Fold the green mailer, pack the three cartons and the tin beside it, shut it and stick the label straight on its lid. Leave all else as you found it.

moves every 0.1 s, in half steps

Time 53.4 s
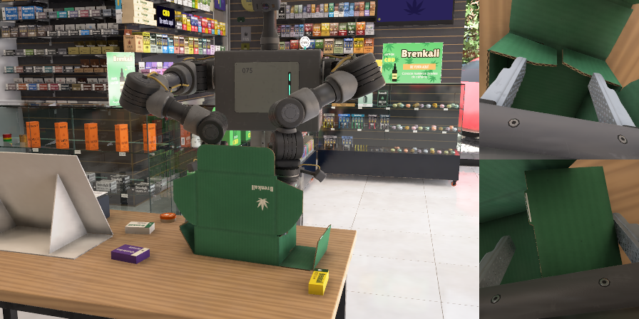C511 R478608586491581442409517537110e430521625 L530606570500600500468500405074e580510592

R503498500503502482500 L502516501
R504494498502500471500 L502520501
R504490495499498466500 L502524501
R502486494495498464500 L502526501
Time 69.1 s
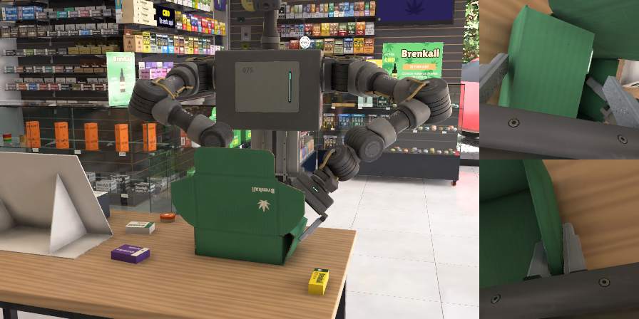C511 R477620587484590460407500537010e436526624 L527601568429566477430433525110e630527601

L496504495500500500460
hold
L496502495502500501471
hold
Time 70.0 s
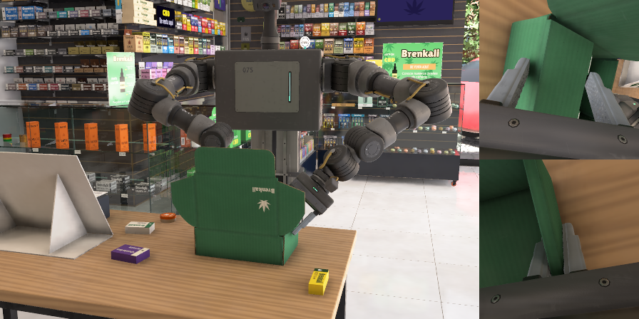C511 R477620587484590460407500537010e436526624 L527601568429566477430433525066e630527601

L502520494489496479500
L502522494485496473500e468478483
L503524492486496472478
L499526494486498469500
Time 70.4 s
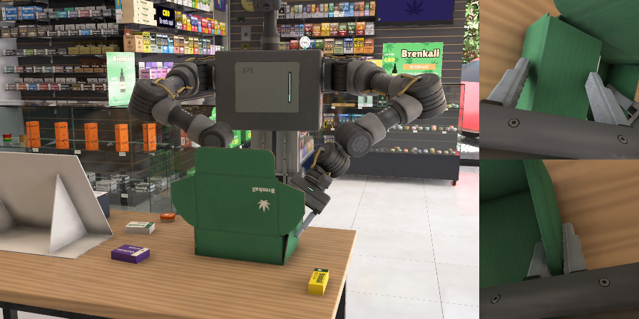C511 R477620587484590460407500537010e436526624 L528604568440574469420447529066e624524598

L496530495485498463500
L495534496487500462500
L495538496488500460497
L496540495488500460500
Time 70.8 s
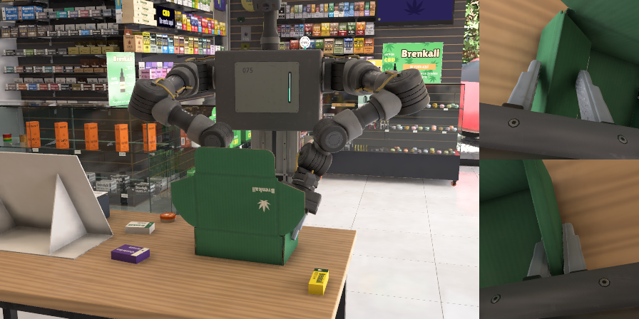C511 R477620587484590460407500537010e436526624 L528610568462583460409474533042e611520594

L499538494488500460497
L507536491488500463500
L513532490490498470483e428496495
L517524488495498481500e458496498
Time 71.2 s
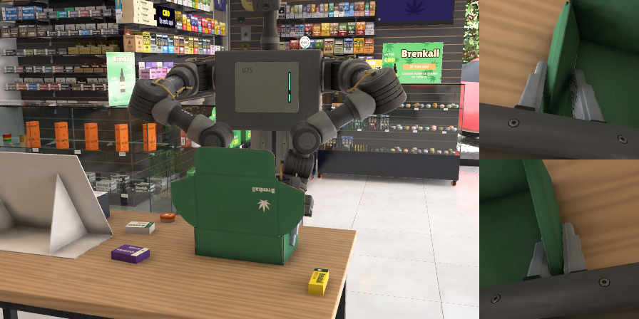C511 R477620587484590460407500537010e436526624 L529615567481586453406497533026e594520591

L517518488e487500500
L516514489501500496500e503508502
L512512491500500497486e506504499
hold
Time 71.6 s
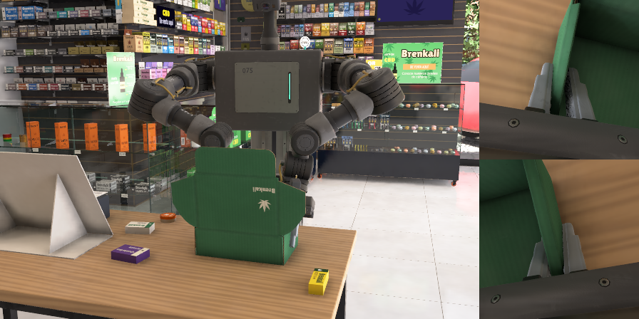C511 R477620587484590460407500536010e436526624 L530616567482586453406499534015e593520591

hold
hold
L505510491
L503516492501498498495
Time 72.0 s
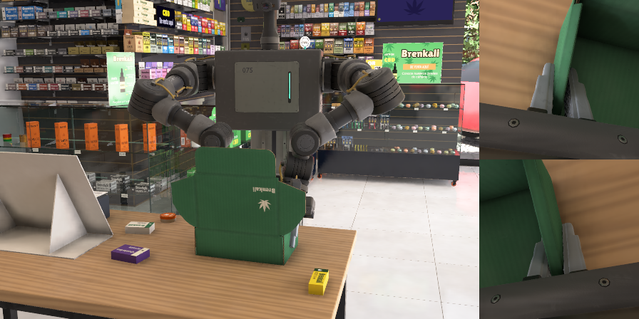C511 R477620587484590460407500536010e436526624 L530616567482586452406499534013e593520591

L503524492
L502532491
L501540493
L501544493
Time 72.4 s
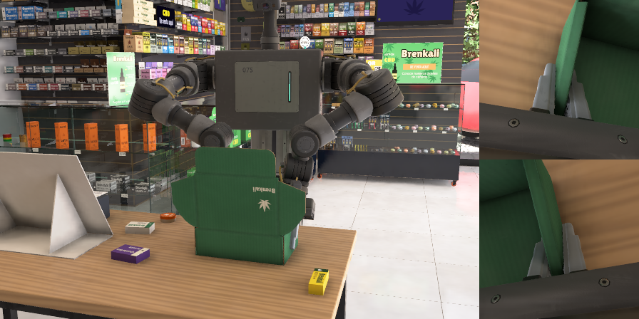C511 R477620587484590460407500536010e436526624 L531618567484587453405500532010e592521592

L501544493
hold
L497536490
L499534489
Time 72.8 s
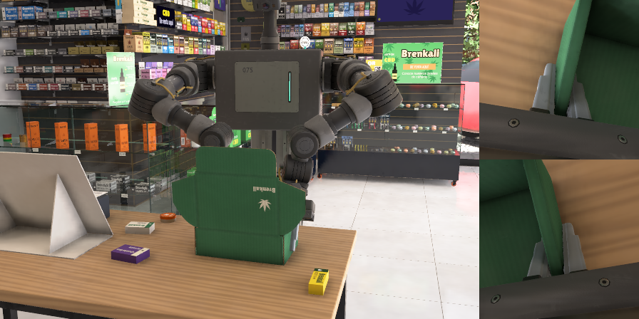C511 R477620587484590460407500536010e436526624 L531619567485588455405500532010e592522592

hold
hold
hold
R492520491484500508535 L499524489493502502535
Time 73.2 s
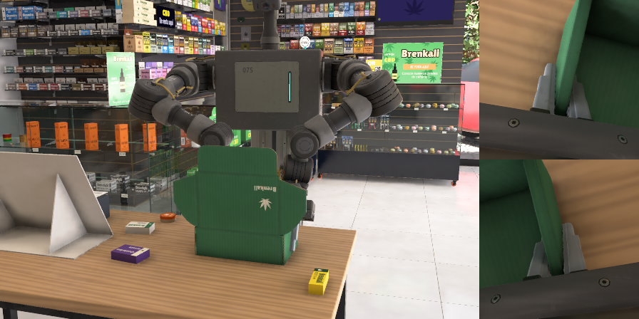C511 R477620587484590460407500536010e436527624 L531619567485588455405500532010e592522592

R492504491 L499512489
R492490491 L499500489
R493478492485500506500 L497486490
R498474499 L501478498
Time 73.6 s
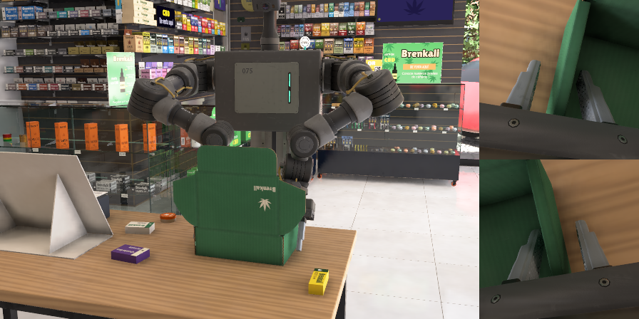C511 R476618587483588456407500536039e436525624 L531618566485588454406501533044e592520591

R502472507 L501474508
R503482510 L503482510
hold
R500502500
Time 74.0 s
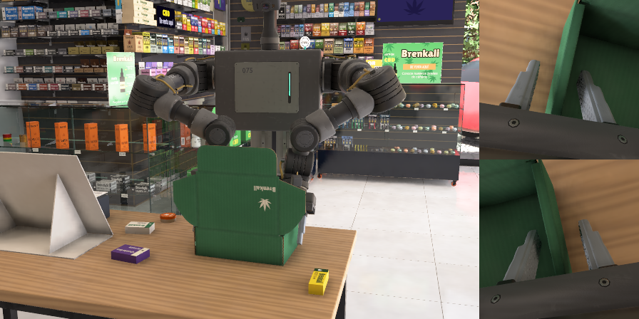C511 R476614588482587454407500536045e436523623 L531614567484587453406500533045e594518591

hold
hold
hold
hold
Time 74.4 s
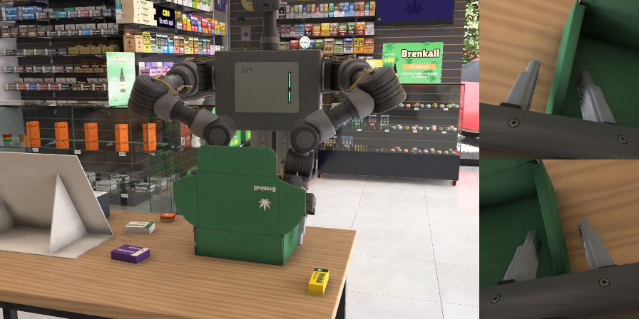C511 R476614588482587454407500536045e436523623 L531614567484587453406500533045e594518591

R502502504 L501500506
R502502504
L501500506
R502500501
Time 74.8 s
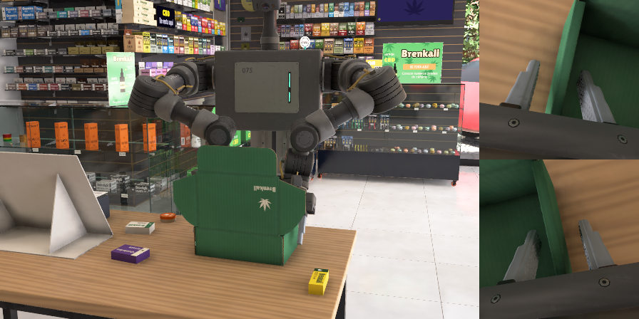C511 R477614588482587454407500536045e437523623 L531614568484587453406500533045e594518591

hold
L500502500
R500500500 L500500500
R504480511e515468494 L504480511
R510454526e528430486 L509454525
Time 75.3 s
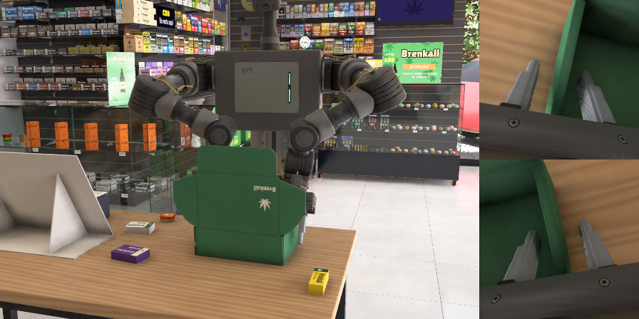C511 R477613589482587454407500536045e438521623 L531613569484587453406500533045e594517591

R515434537e539404485 L513436535
R513430538500500500537e543398490 L518430539
R490434520506488502500e498408506 L536420528502498504500
R461442495512470504500 L561410512507496508500
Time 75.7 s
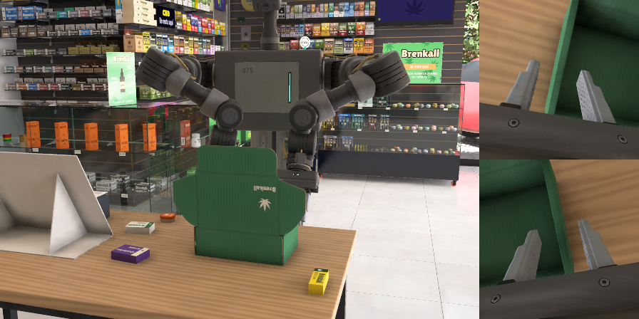C511 R479600595483587453406499534046e443502621 L535599575483586453406499533045e598507591

R442454480518454506500 L586404500509494512500e626426527
R439466478519442507500 L595402498509492515500
R439474481518434509500 L597400499509492515500
R439478481517432508500 L597398499509492515500
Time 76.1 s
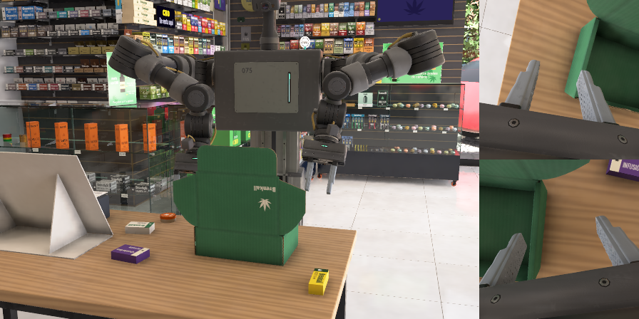C511 R467593591494592460400492498082e422495630 L553580575477587456405489528045e624493599

R434482477515430507500 L594394497507492513500
R428488475515430507500e431488550 L588394497505492514500e621460586
R422496470514430505500e445492541 L588394497504494511500e610466590
R419504465512430504500e462498529 L590396499503494510500e600478593
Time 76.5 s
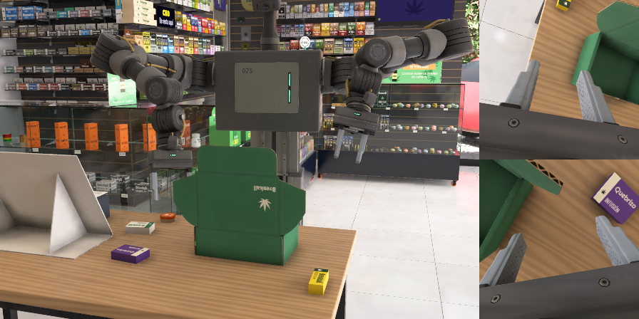C511 R453590586506595471413491452082e407493640 L571559575471586458405479523045e649485615

R420518453512432501500 L596400501503494510500e590490593
R423530443514432501500e508534486 L597406502501492508500
R430546433513440500500e534556463 L571434499501494506500
R441562429513450500500e556574447 L534472499
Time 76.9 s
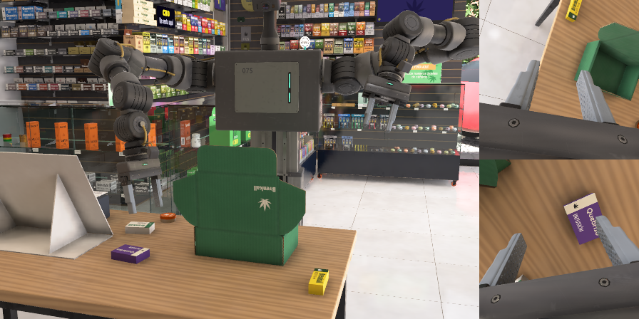C511 R438595576516597485443497418082e408499638 L588541576468585457405473518045e665485632

R457554444508468499500 L505496496
R478532470503484500500
R493508492
hold
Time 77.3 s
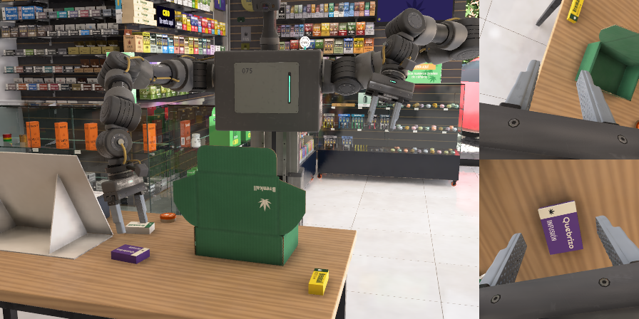C511 R432603568519598491456500410082e415507632 L589541575468585458405474518045e665485632

hold
hold
hold
R498502496 L498502496
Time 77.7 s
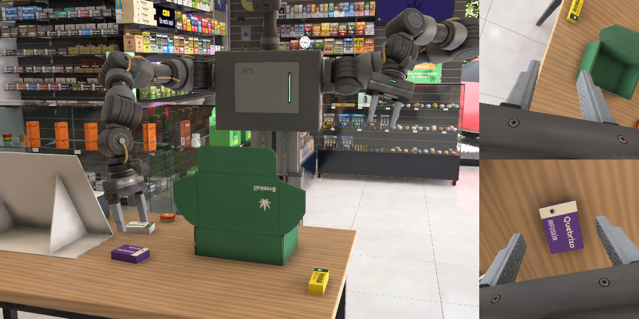C511 R433602568519598491455500411082e415506632 L589540575468585458405474518045e665485632

R498500496 L498500496
hold
hold
hold
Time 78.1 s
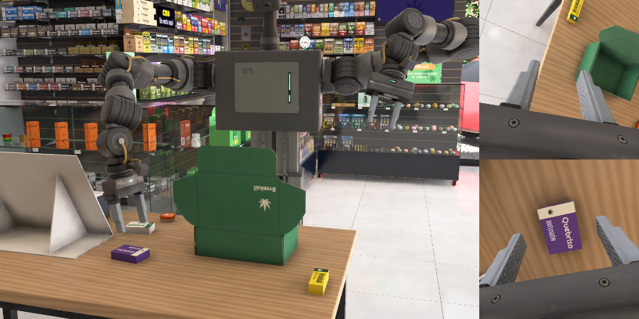C511 R432602568519598490455500411082e415507632 L589540575468585458405473518045e665485632

R490534510
R481566518 L500500500
R481586518e492568504
R488578509e502566501
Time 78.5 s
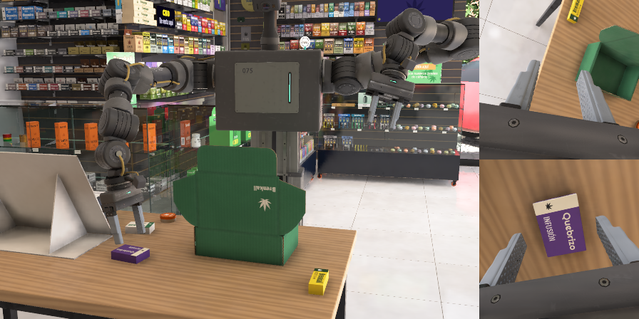C511 R430612570518598491455500411082e414514633 L589541575468585458405474518045e665485632

R495562504
R499544502
R500522500
hold
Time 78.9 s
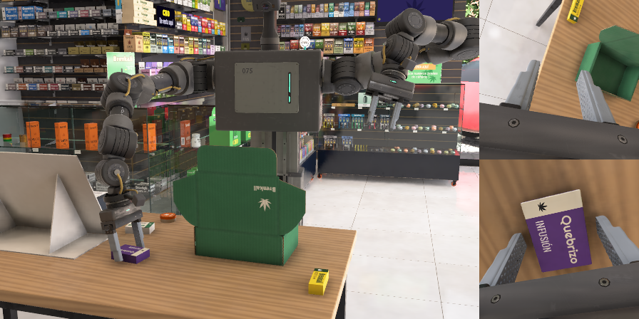C511 R429622570519598491455500410082e416522632 L589541574468585458405474518045e665485632

R500500500
R500500500500500500472
hold
hold
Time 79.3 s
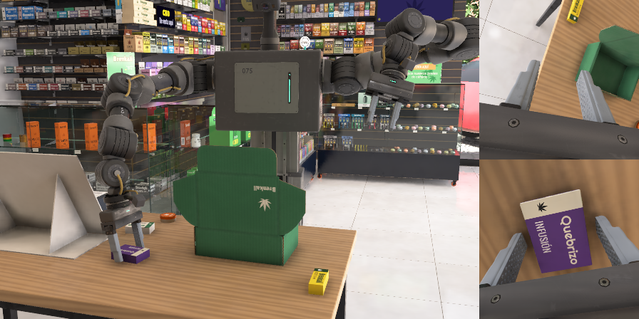C511 R429622570519598490455500411074e416522632 L589541575468585458405474518045e665485632

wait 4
R500500500500500500497
R500500500500500500497
R500500500500500500497
R500500500500500500497
R500500500500500500497
hold
hold
hold
R499500502
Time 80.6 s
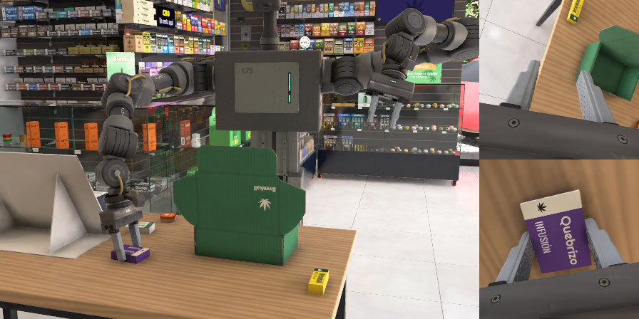C511 R429622570519598490455500410057e416522632 L589541575468585458405474518045e665485632

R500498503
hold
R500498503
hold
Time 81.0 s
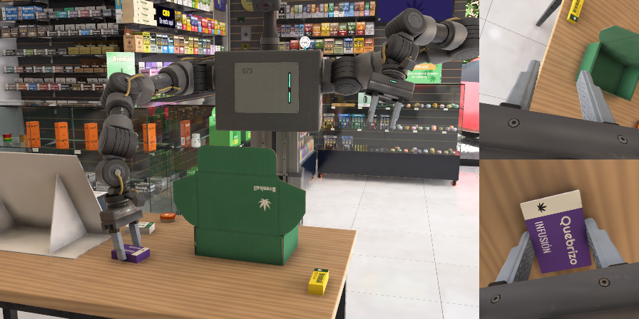C511 R429622571519598491455500410057e415522632 L589541575468585458405474518045e665485632

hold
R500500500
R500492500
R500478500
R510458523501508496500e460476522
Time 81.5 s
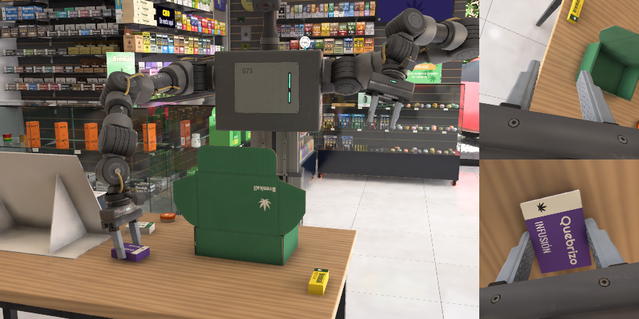C511 R429620571518598491455500411057e415520633 L589541575468585458405474518045e665485632

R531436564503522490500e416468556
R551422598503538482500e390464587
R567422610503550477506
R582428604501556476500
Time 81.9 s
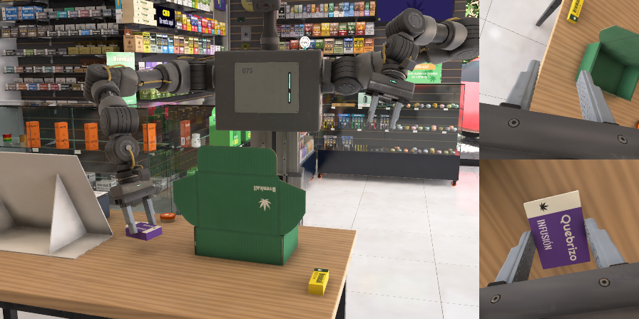C511 R438607586525596487437506423058e397514647 L589540575468585458405473518045e665485632

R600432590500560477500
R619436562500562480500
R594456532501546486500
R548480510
